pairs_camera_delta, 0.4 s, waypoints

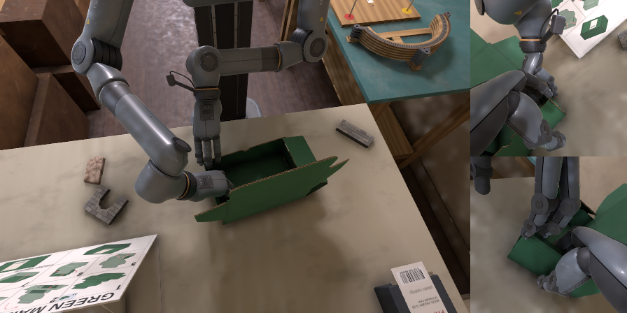R -56 96 731, 4 45 89, 96 -27 10, 19, tips 17 27 124, 25 61 125, 6 65 125, -14 65 121. L -82 -22 727, 0 61 80, -7 -79 60, 74, tips 17 -4 123, 27 -88 125, 6 -102 124, -16 -88 121. Base. Camera 1520, 1 -46 -89

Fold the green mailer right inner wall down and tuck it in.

R: position x=+0 y=+3 z=+1 rotation rx=+0.2 ry=+0.0 rz=+0.0 grip=-16 thumb thumb_x=+0 thumb_y=+9 thumb_z=+0 index index_x=-1 index_y=-9 index_z=-1 middle middle_x=+0 middle_y=-8 middle_z=+0 ring ring_x=+0 ring_y=-8 ring_z=+0 | L: position x=+2 y=+7 z=+10 rotation rx=+2.4 ry=-0.1 rz=-0.1 grip=-3 thumb thumb_x=+0 thumb_y=-1 thumb_z=+0 index index_x=+0 index_y=+0 index_z=+0 middle middle_x=+0 middle_y=+8 middle_z=+3 ring ring_x=+0 ring_y=+0 ring_z=+0 | base forward=+0 left=+0 turn_left=+0.0
